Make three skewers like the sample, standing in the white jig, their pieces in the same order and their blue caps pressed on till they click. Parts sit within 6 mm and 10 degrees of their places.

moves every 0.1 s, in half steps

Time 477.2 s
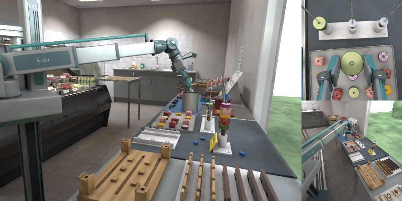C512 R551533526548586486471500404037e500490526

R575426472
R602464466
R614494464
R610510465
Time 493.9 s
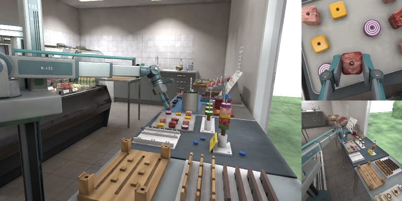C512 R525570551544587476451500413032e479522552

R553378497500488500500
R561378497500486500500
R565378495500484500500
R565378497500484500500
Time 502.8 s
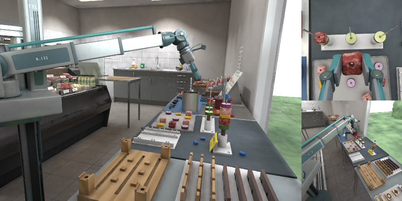C512 R560525521548587486472500404032e512480521

R601516474
R574516480
R542510488
R519504495
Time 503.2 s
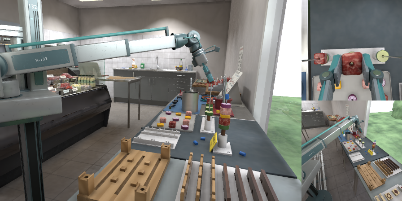C512 R577527517547587486472500404032e526482518

hold
hold
hold
R500514500
R500530502
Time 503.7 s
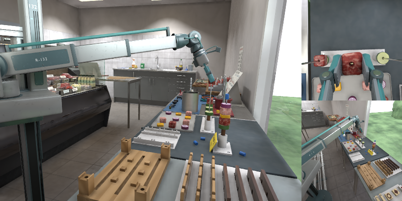C512 R577527517548587486472500404032e527482518

R500546502500502500500
R500558502
R500576500
R500594500
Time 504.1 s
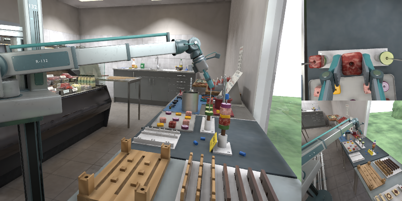C512 R577537517547587486471500404032e527490519

R500608500
R500610500
R500594500
R500570500500500500513
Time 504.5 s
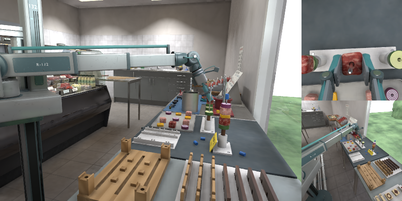C512 R577552517548587486471500404032e526506519

R498540500
R498518500
hold
hold
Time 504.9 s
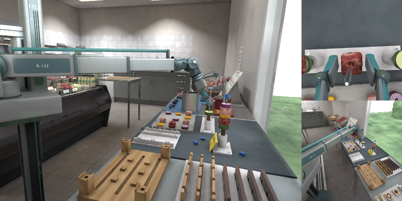C512 R577559517548587486471500404045e526511519

hold
R481498505
R458494512
R424492522
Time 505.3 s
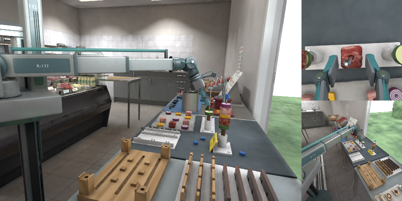C512 R575559518547587486471500404045e524510519

R402492522
R387502512500502500500
R379514499500504500500
R379526483500506500500
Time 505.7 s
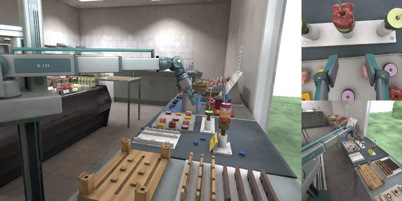C512 R555559520548587485470500405045e507510521

R381534467500508500500
R390542452500510500500
R397546441500510500500
R410548435500510500500
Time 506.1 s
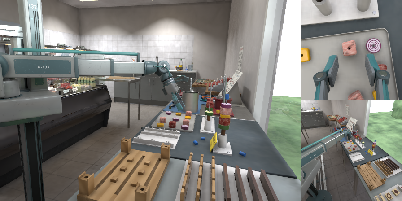C512 R537566512547586483465500406045e488516516

R425546433500510502500
R446536442500510502500
R462528454
R480516473500504500500
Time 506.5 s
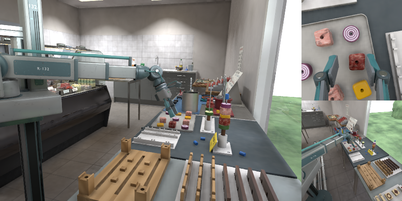C512 R528572504546587481460500408045e478522508

R490508486
hold
hold
hold
R500514500
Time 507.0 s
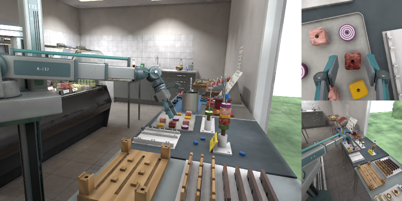C512 R527573502546587480460500408045e477522506

R500530500500502500500
R500544500
R500550500500504500500
R500546500
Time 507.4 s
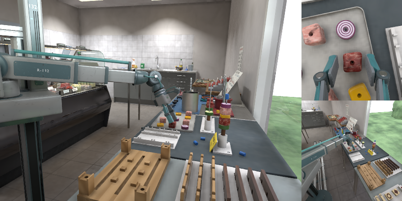C512 R527580502546587479458500409045e477527507

R500536500
R500524500
hold
hold
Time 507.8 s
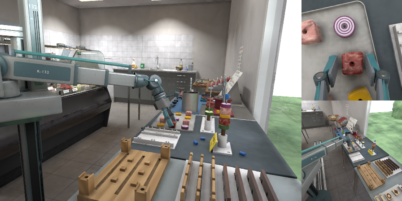C512 R527584502545587479458500409045e477532507

R500500500500500500483
hold
hold
hold
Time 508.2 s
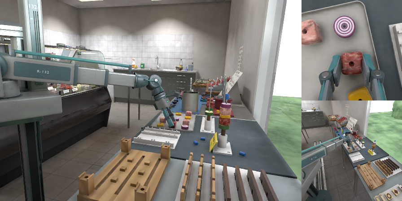C512 R527584502545587479458500409032e477532507

hold
hold
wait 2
R500476500
R500448500
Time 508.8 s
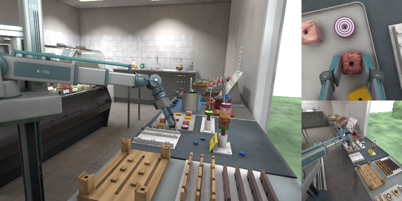C512 R527582502546587479458500409032e477531507

R506412499500498500500
R512388500500496500500
R520372499500494500500
R526366500500492500500
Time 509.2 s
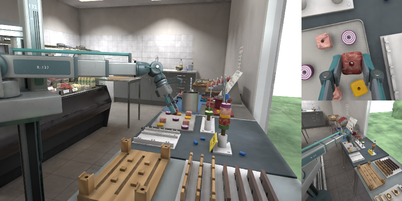C512 R529567502546587480460500409032e479517506

R533362499500490500500
R535362499500490500500
R535362499498490500500
R536366499498490500500
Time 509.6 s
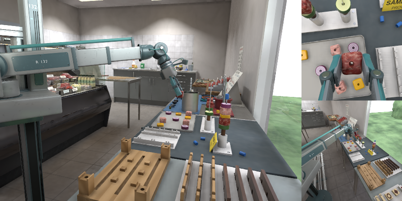C512 R535541502547587483465500406032e484497505

R555378494500490500500
R579398485500492500500
R605434474500494500500
R621468471
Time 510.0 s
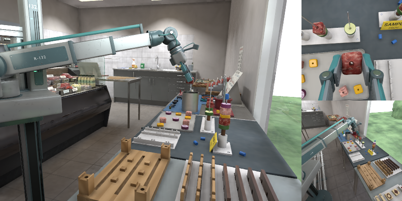C512 R548525499547587485470500405032e495482503

R626496467500496498500
R622512467
R599516472
R572514478
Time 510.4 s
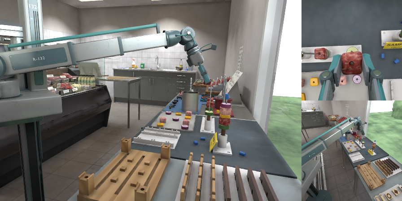C512 R567527494548587486471500404032e514481498

R540510488
hold
hold
hold
hold
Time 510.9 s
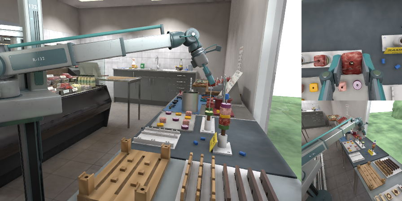C512 R570527493548587486471500404032e519483497

R500514500
R500528502
R500544502
R500556502
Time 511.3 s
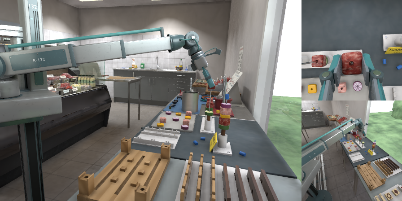C512 R570532493548587486471500404032e519486497

R500576500
R498596500
R500608500
R498610500
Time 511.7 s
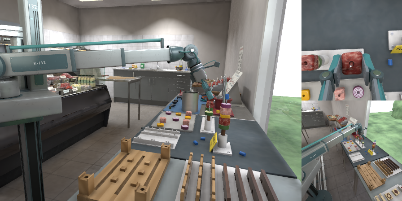C512 R570548493548587486471500404032e518498497

R500594500
R498570500500500500513
R500542500
hold
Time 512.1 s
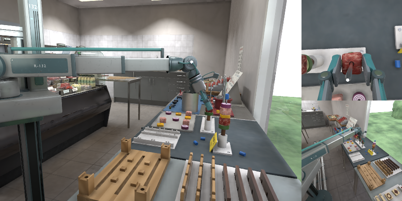C512 R570559493548587486471500404039e518510497

hold
hold
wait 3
R477496509
R451494517500500500510
